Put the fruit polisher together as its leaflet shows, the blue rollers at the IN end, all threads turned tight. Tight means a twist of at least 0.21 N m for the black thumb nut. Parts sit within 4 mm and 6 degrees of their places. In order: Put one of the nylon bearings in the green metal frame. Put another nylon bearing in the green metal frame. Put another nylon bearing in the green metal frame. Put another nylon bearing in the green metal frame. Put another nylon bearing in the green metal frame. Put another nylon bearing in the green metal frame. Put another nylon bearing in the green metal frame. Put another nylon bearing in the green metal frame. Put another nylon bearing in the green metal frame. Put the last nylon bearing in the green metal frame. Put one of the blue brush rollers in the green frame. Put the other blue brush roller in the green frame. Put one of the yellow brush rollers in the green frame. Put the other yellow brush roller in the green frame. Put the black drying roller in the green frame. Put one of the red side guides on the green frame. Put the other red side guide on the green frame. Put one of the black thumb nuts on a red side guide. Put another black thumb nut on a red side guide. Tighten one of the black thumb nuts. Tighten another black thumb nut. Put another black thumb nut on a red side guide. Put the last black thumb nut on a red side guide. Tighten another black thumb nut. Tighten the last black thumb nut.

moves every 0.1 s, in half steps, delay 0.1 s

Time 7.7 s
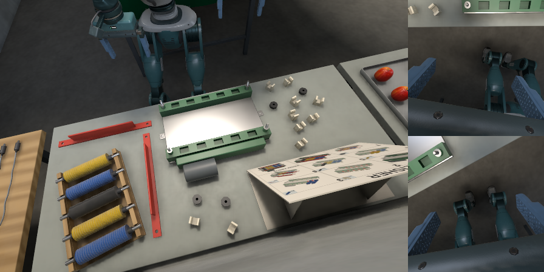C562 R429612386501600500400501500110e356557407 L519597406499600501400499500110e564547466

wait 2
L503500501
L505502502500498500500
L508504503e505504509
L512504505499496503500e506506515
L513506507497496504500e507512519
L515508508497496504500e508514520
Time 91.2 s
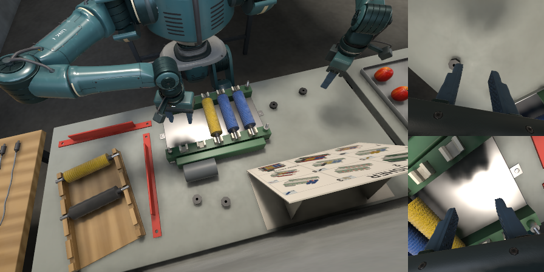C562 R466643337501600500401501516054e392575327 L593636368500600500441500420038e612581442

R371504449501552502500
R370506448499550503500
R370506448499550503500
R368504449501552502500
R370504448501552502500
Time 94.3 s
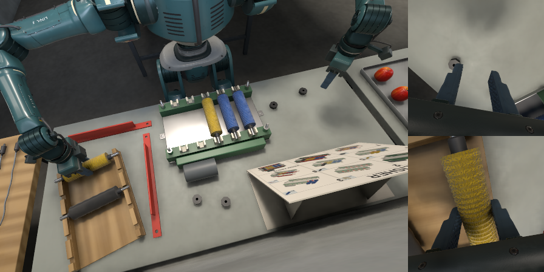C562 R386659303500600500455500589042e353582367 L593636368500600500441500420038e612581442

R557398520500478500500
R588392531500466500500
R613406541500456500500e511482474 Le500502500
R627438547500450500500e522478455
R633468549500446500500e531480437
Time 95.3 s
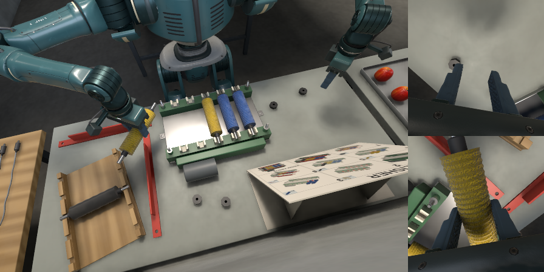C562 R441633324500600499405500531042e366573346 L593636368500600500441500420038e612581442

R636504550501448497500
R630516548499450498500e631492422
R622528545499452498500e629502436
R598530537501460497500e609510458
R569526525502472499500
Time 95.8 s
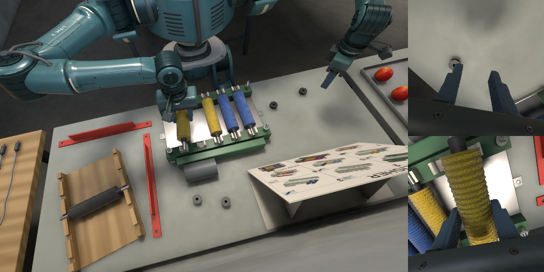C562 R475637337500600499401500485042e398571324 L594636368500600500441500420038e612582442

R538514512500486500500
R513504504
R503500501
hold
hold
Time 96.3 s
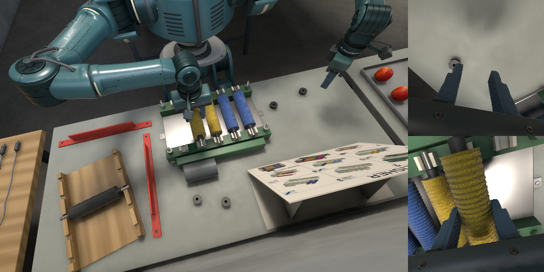C562 R481640340500600499403500476042e410573321 L593636368500600500441500420038e612582442

hold
R495508521
R491522539501500497500
R492540533
R495552516
R498556505501498502500
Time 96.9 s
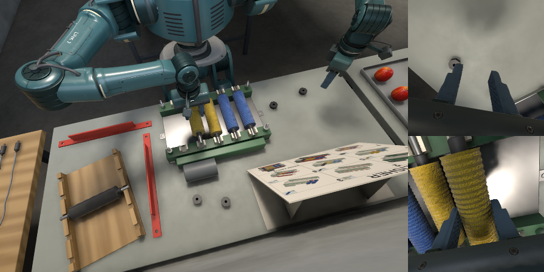C562 R480647345501600500403501476042e410576321 L593636368500600500441500420038e612582442

R499550503
R500532500
R500514500
hold
hold
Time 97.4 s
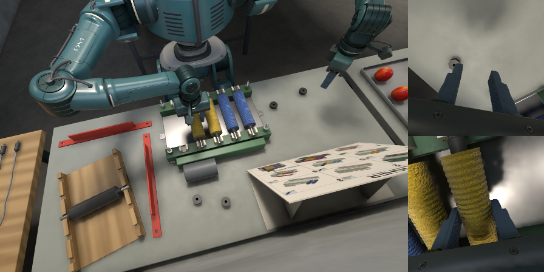C562 R480656346500600500403500476042e411582320 L593636368500600500441500420038e612582442

R500504500500500500510
R500504500500500500508
hold
hold
R500488500
R500468500
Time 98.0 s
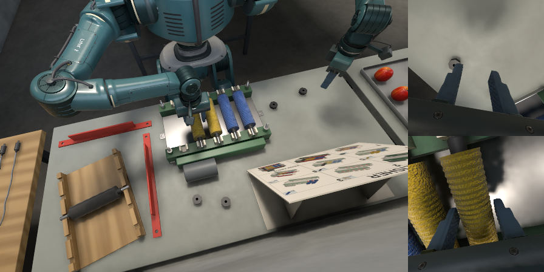C562 R480656346500600500403500476050e411582320 L593636368500600500441500420038e612582442

R495442494500504500504
R486418485500510500500e471448508
R465420466500520500500e444448518
R439448442500534500500
R417476421500546500500
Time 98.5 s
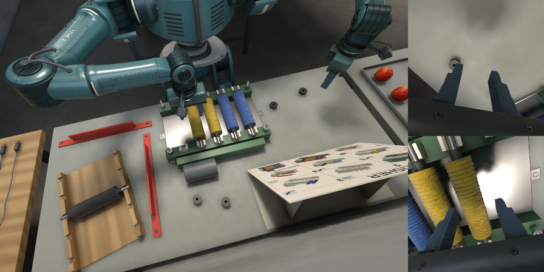C562 R476641342501600500401501483054e404573322 L594636368500600500441500420038e612582442

R407494411501554502500
R400504405501558502500
R399512404500558500500
R399514404500558500500e439506547
R399516404499558503500
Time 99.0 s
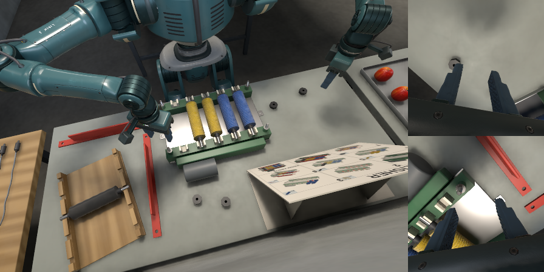C562 R452638318501600500405501532054e379574335 L593636368500600500441500420038e612582442

R402514404499556503500
R400516405499556503500
R403516408498556501500
R410514411498552501500
R427512427498542501500
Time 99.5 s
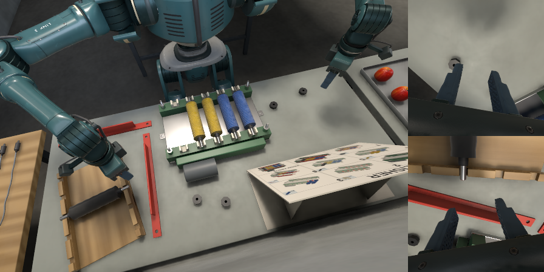C562 R425643292500600500434500575054e370577342 L593636368500600500441500420038e612582442

R450510451499528503500
R475506473499516503500
hold
hold
hold
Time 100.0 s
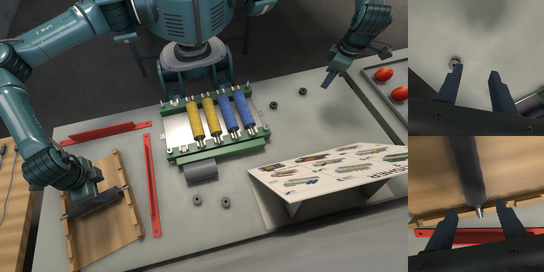C562 R413645281500600500454500589054e371578341 L593636368500600500441500420038e612582442

R500500500
R491504496e500496500
R473510487e500494500
R454526476e498508501
R438544467e503520496
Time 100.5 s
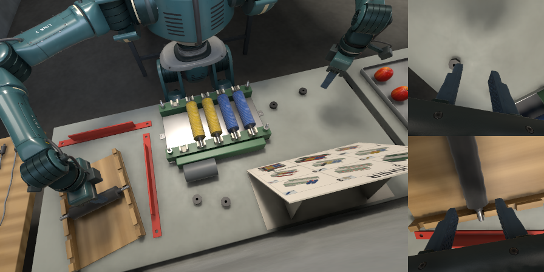C562 R411646279499600500454500589054e371577341 L594636368500600500441500420038e612581442

R442558471502502499500e506520495
R467562483
R488554495
R499538498
R500522500498500501477
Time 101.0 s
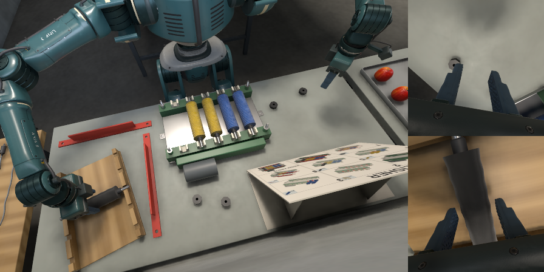C562 R400660274500600501455499589054e372583340 L593636368500600500441500420038e612582442

hold
hold
hold
hold
hold
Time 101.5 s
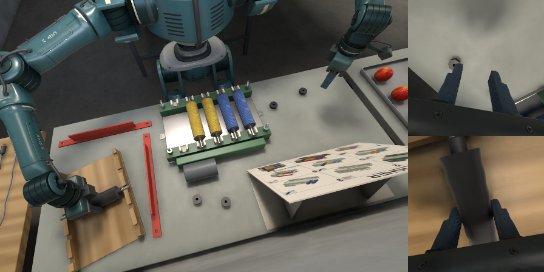C562 R400663274500600500455500589042e373584339 L593636368500600500441500420038e612582442

R500488500
R503468501500498500500
R514436511499492498500
R535408529499482498500
R558392551500468500500
R580394573500454500500
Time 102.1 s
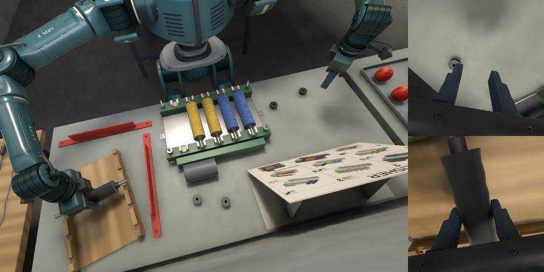C562 R404651277500600500449501586042e370580342 L593636368500600500441500420038e612582442

R597418588502444499500e489470514
R602454594502440499500
R603480596502440499500
R604494597502440499500
R606498596502440499500
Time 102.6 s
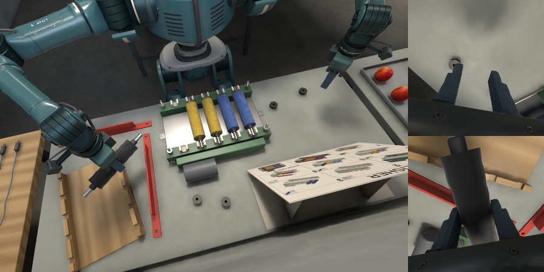C562 R427633299500600499414500552042e367574345 L593636368500600500441500420038e612582442

R606500596502440499500e544486459
R606508596502440499500
R606518596501440497500
R594526587501446497500
R575530572502458499500
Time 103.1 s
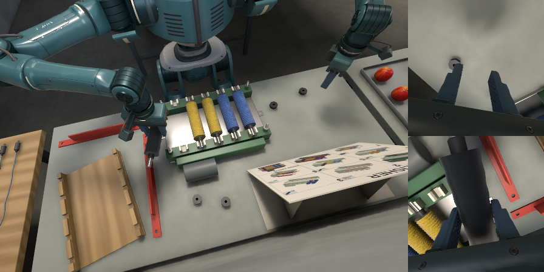C562 R455635325500600499400500499042e380572334 L593636368500600500441500420038e612582442

R551524548502472499500
R526514525502484499500
R510504511
hold
hold
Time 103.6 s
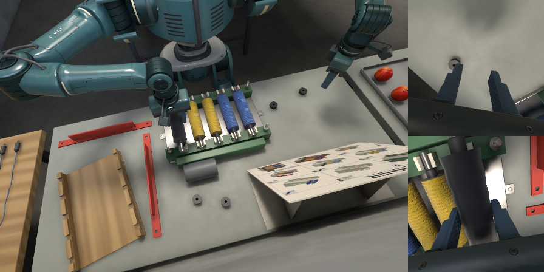C562 R466640336501600500403501476042e392574327 L593636368500600500441500420038e612582442

hold
R497508520
R492522538e499506498
R492540533e505514497
R497552515
R498556505500500500500
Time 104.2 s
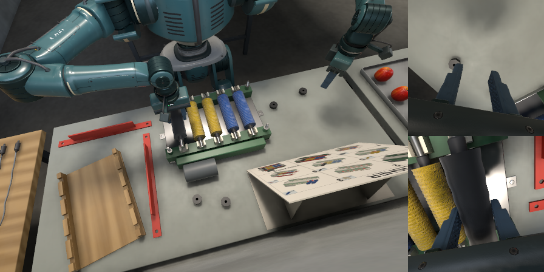C562 R465645341501600500403501476042e392576326 L593636368500600500441500420038e612582442

R500548500
R498532501
R500514500
hold
R500500500
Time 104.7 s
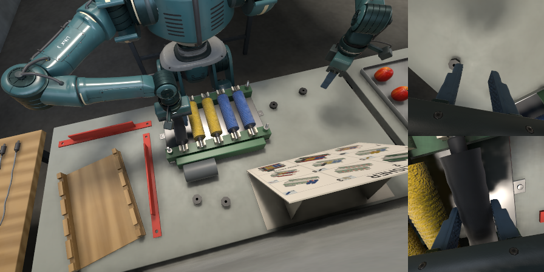C562 R465656342501600500403501476042e393582326 L593636368500600500441500420038e612582442

hold
hold
R500500500500500500510
R500500500500500500508
hold
hold
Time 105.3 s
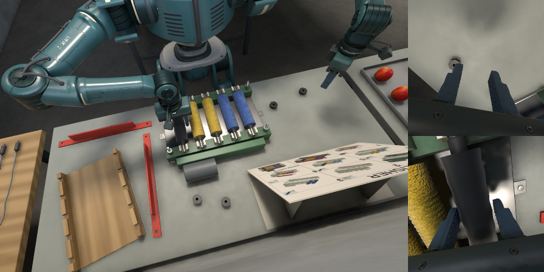C562 R465656342501600499403501476050e394582326 L593636368500600500441500420038e612582442

R500496500
R500480500
R498462501500500500480
R488448499
R472446494
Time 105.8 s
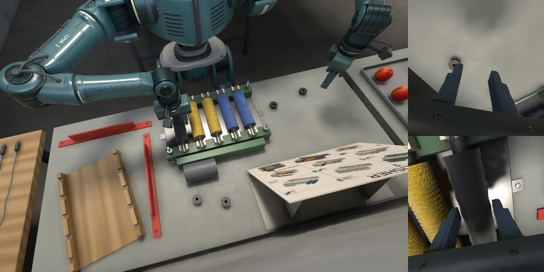C562 R465652342501600499403501476042e393580326 L593636368500600500441500420038e612582442

R440466488
R409492484501500502500
R386508480e386500590
R383512477501498502500
R403510482
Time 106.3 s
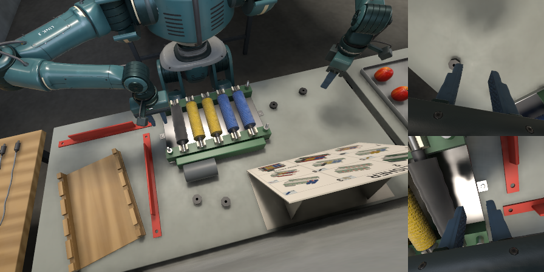C562 R446646338501600500403501476030e372577340 L593636368500600500441500420038e612582442

R431508488
R463504494
R487502497
hold
hold
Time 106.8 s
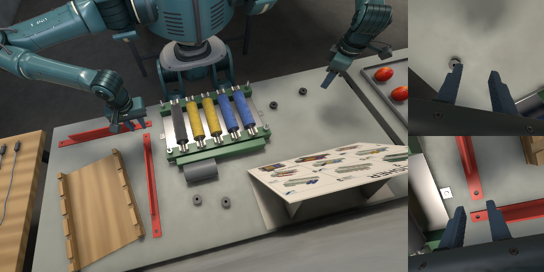C562 R431647335500600500403500475030e359578356 L593636368500600500441500420038e612581442

hold
hold
R505500484
R509500464
R515502434
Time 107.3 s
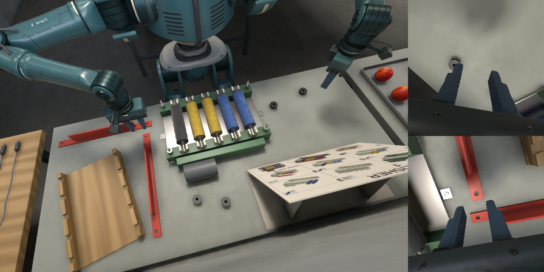C562 R431647334500600500403500475030e360578355 L593636368500600500441500420038e612581442

R521502409
R526504392
R527508390e555492440
R525524395e557498444 Le500504500
R521542406
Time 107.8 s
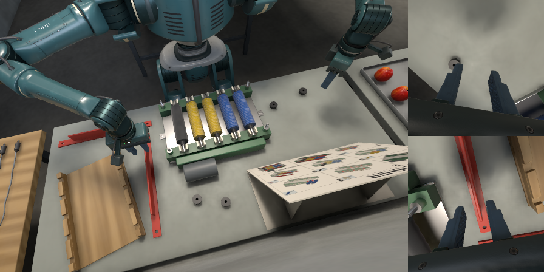C562 R437648310500600500403500475030e370577342 L593636368500600500441500420038e612581442

R515556434
R509558461
R502548486
R500532496498500501470
R500516500
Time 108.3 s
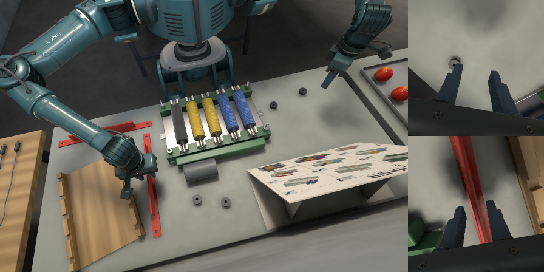C562 R441661295500600500403500476030e381582333 L593636368500600500441500420038e612582442

hold
hold
hold
hold
hold
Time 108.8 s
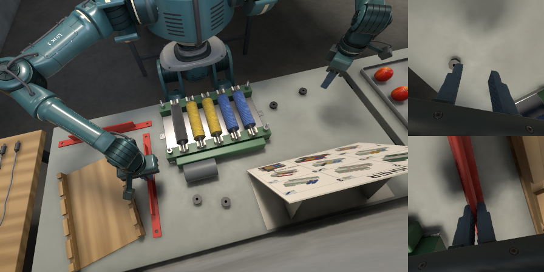C562 R441663295500600500403500476006e381583333 L593636368500600500441500420038e612582442

hold
R500478500
R503454501500502500500
R515422508500512500500
R531400518500524500500e502460499
R555388533500542500500e516450492 Le500500500
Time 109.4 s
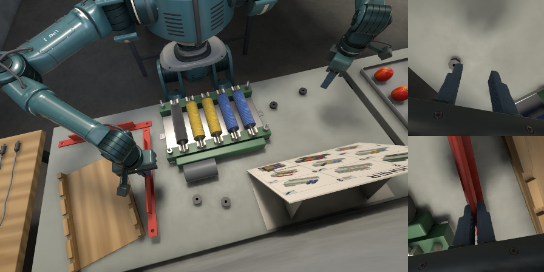C562 R443651296500600500402500482005e380579334 L593636368500600500441500420038e612582442

R577392546500560500500e534448483
R593416554500570500500e552460474
R601440552499576498500e567464468
R605472543499578498500e581472465
R609492534499580498500
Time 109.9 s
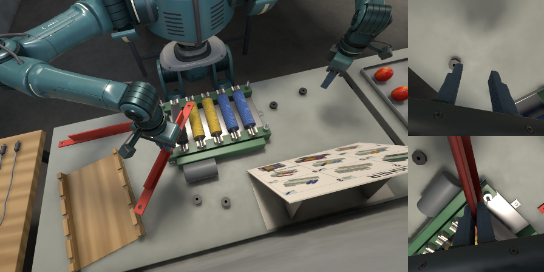C562 R465629309500600499408500540005e390567328 L593636368500600500441500420038e612582442

R612504521499580498500
R614508511501578497500
R610520504501574497500
R602530502499568498500
R576530499499552498500e579506496
